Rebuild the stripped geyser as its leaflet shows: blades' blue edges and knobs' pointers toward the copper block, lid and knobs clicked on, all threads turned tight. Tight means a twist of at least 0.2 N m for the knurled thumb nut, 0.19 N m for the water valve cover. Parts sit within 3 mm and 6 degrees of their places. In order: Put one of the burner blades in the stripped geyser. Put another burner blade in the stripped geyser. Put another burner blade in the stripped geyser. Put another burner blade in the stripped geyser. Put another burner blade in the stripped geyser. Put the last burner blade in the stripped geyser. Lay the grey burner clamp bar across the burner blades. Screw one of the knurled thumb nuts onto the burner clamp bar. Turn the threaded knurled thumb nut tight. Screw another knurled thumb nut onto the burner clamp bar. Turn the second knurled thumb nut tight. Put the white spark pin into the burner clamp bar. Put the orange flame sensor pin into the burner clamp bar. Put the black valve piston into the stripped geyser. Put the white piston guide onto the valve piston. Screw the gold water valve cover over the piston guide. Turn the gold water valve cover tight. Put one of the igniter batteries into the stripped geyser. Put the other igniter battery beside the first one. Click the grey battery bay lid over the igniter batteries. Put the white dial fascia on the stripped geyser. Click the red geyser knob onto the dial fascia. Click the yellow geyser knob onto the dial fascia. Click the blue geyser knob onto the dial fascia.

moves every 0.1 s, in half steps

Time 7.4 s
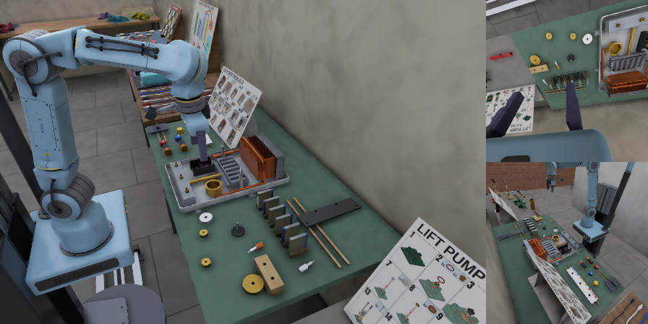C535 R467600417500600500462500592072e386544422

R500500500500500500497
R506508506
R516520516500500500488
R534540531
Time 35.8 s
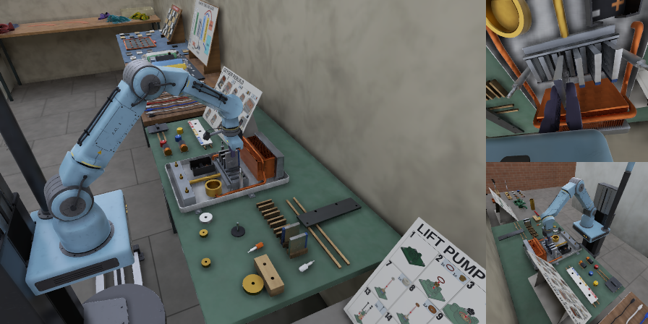C535 R485667505499600500462500593009e428574465

R498524497
R497528499
R498530501
R500528500
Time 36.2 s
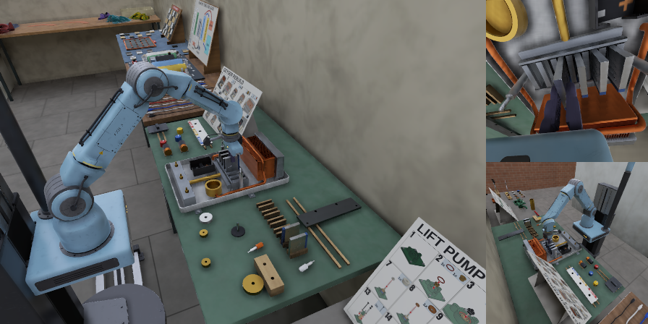C535 R484673504499600500462500593009e430576466

R499524498
R499520498
hold
hold
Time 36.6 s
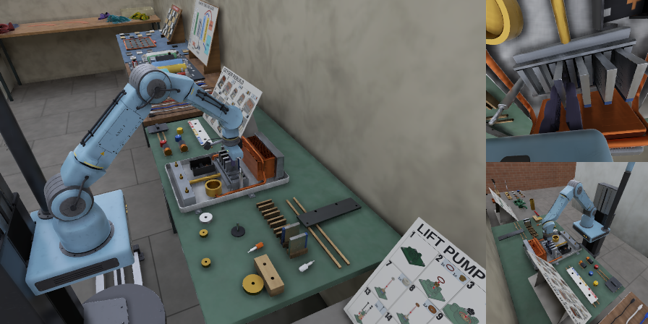C535 R484676504499600500462500593009e431577467

R498502501500500500510
R497500502500500500506
R499482503
R504458495500506500500
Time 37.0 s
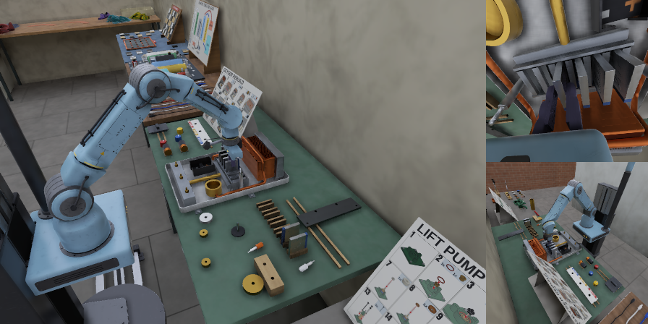C535 R484675505499600500462500593015e430577467

R519444469497532499500
R534442439498560501500
R543454422500576500500
R547468413500584500500
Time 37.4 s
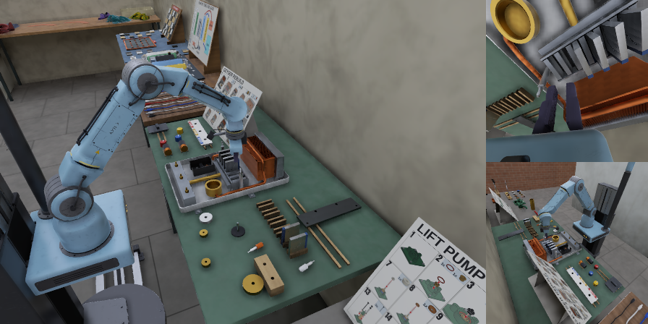C535 R489665496499600499492501600015e428572462

R550476410500588500500
R551480411498586501500
R549482412498586501500
R548486411497586499500
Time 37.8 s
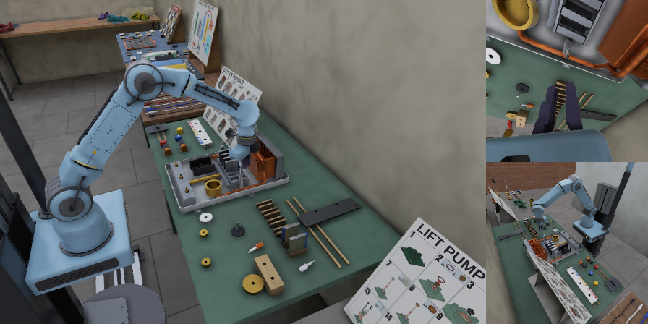C535 R501659474499600499563501578015e430572458

R548490411499588498500
R547496413499586498500
R550500410500588500500
R549504412500588500503
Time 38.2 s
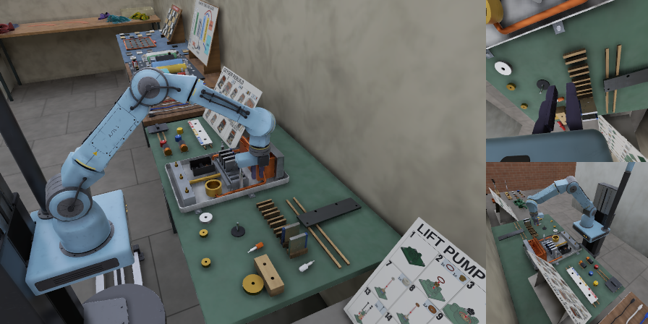C535 R511657454499600499597501522015e436576455

R548510411497588499500
R548514411497586499500
R549518412499586498500
R548520411499588498500
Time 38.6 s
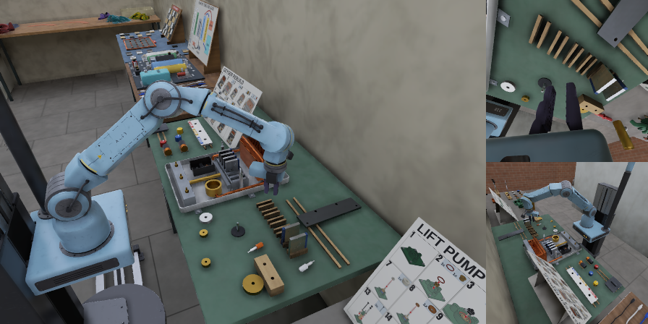C535 R522660434499600498590501456018e446585451

R546522414499584498500
R544522415499582498500
R538518430500568500500
R528516447500550500500
